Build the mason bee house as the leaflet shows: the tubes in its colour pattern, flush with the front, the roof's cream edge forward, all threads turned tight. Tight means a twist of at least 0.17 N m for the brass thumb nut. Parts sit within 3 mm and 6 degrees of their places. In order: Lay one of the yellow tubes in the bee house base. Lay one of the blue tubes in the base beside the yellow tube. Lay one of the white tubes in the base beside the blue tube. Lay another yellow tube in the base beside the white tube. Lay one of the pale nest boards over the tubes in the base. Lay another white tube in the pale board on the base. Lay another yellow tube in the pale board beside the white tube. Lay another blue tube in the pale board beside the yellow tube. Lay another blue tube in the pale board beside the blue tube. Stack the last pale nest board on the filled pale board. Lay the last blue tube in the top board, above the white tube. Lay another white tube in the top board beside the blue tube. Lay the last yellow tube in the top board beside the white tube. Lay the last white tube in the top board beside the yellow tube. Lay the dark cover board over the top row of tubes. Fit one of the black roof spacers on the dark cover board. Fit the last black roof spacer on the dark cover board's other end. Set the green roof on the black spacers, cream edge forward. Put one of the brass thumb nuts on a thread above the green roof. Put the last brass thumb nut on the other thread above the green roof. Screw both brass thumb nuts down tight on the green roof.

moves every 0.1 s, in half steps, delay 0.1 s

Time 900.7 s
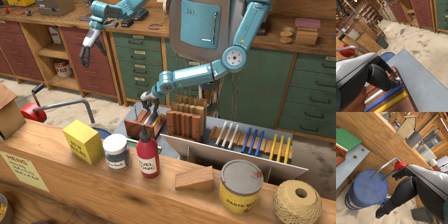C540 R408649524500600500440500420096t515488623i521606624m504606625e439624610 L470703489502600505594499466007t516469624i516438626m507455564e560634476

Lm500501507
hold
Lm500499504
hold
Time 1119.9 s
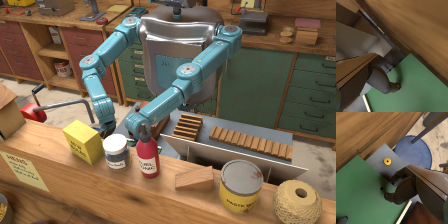C540 R440706427554581478425559531020t515530623i524565625m507564625e411647499 L467706403458589518418454534030t515476624i524430625m506432625e516641457

R494444509t501506499 L495448507i500507499m500505499e529470472
R486424522t501506499i499494499m499495499 L486428522t501491498
R473416540500502500500t501507499e450458530 L475420542t501492498i499506499m500503499
R464418559t501508498i499493498m499495498 L462422558498502498500t501494499i499504499m500502499
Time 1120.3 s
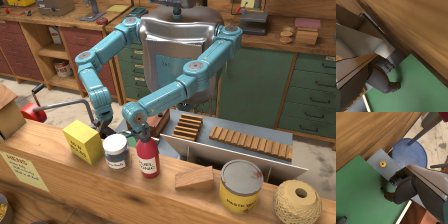C540 R437692431554581477426559532019t515531624i524565625m506564625e404640502 L464692408457589518418454534029t515476624i524430626m506432625e522633452

R460426568500502500500 L456428566t501496499m500501499
R460432568 L456434566500502498500t501497499i500503499
R466444555t501507498 L467446553
R477458539 L478460537500502498500t501496499i500504499
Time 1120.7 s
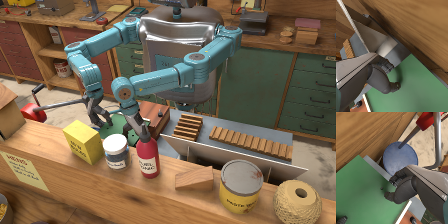C540 R429678445554580476426560532018t515531623i523564625m506563625e393635513 L456677421458589518419454536031t514476624i524430626m506431625e520626453

R488476520 L486478520t501492499i499506499m500504499
R495490507 L495492507t501490498i499507498m500505498
L500500502500500498500t501489498
R500500500
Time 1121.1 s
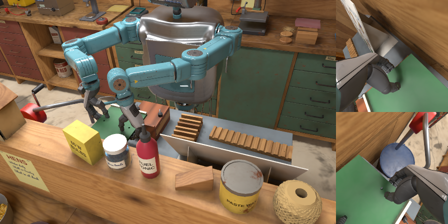C540 R427675448555580477426559532018t515531623i523565625m506563625e391633515 L454674423458589519419454536030t514476624i524430625m507432625e519624454

Li499507499
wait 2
L502502500499500496500
R500500500501500504500 Lt501490499i499506499
Lt501491499
